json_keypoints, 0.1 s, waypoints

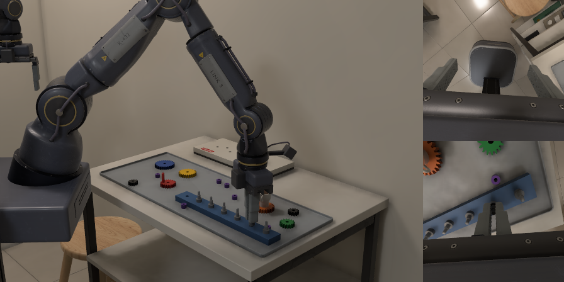R -26 -617 45, 0 0 -100, -94 -34 0, 7. L 445 27 242, 0 0 -100, 0 -100 0, 110. Base. Camera -1173 -499 615, 95 -2 -32, -3 -100 -1
{"right": {"points": [-26.1, -617.5, 165.1, -13.8, -612.8, 45.0, -38.7, -621.9, 45.1]}, "left": {"points": [444.9, 26.6, 362.4, 444.7, -38.2, 242.3, 444.7, 91.8, 242.5]}, "base": [0.0, 0.0, 0.000]}

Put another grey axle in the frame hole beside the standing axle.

{"right": {"points": [-26.0, -617.4, 184.4, -16.7, -613.9, 64.4, -35.5, -620.8, 64.4]}, "left": {"points": [444.9, 27.5, 362.1, 444.8, -37.4, 242.0, 444.8, 92.6, 242.1]}, "base": [0.6, 0.1, 0.001]}
